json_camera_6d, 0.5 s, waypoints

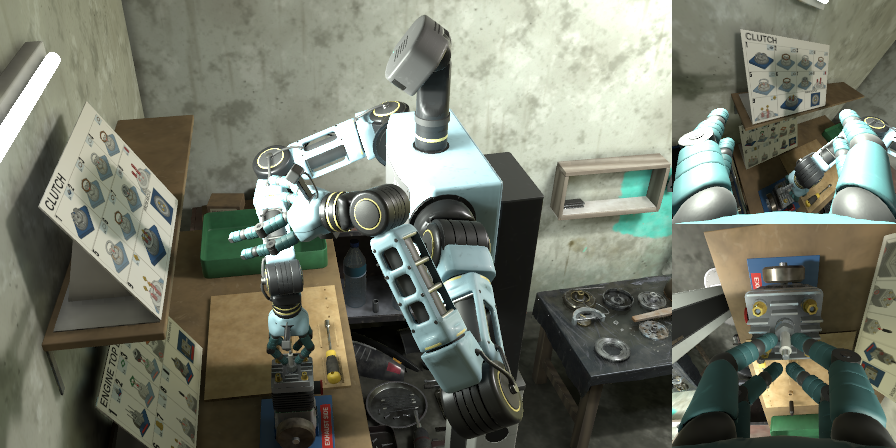R -95 276 1531, 3 77 63, -100 4 0, 13, tips 19 -14 131, 19 15 131, -19 10 130, -19 -9 130. L -117 -13 1134, -81 3 58, 40 -69 60, 112, tips 19 66 131, 19 -66 131, -19 -66 131, -19 66 131. Base. Camera 1305, -3 -83 -55
{"right": {"position": [-0.095, 0.276, 1.531], "rotation": [0.025, 0.632, -0.775, -0.999, 0.038, -0.001], "gripper": 0.013, "thumb": [0.019, -0.014, 0.131], "index": [0.019, 0.015, 0.131], "middle": [-0.019, 0.010, 0.130], "ring": [-0.019, -0.009, 0.130]}, "left": {"position": [-0.117, -0.013, 1.134], "rotation": [-0.425, -0.720, -0.549, 0.400, -0.693, 0.599], "gripper": 0.112, "thumb": [0.019, 0.066, 0.131], "index": [0.019, -0.066, 0.131], "middle": [-0.019, -0.066, 0.131], "ring": [-0.019, 0.066, 0.131]}, "base": [0.000, 0.000, 0.000]}

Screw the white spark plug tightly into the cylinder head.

{"right": {"position": [-0.113, 0.284, 1.519], "rotation": [0.981, 0.157, -0.115, -0.183, 0.547, -0.817], "gripper": 0.013, "thumb": [0.019, -0.015, 0.131], "index": [0.019, 0.016, 0.132], "middle": [-0.019, 0.015, 0.131], "ring": [-0.019, -0.015, 0.130]}, "left": {"position": [-0.117, -0.013, 1.134], "rotation": [-0.425, -0.721, -0.548, 0.400, -0.692, 0.600], "gripper": 0.112, "thumb": [0.019, 0.066, 0.131], "index": [0.019, -0.066, 0.131], "middle": [-0.019, -0.066, 0.131], "ring": [-0.019, 0.066, 0.131]}, "base": [0.000, 0.000, 0.000]}
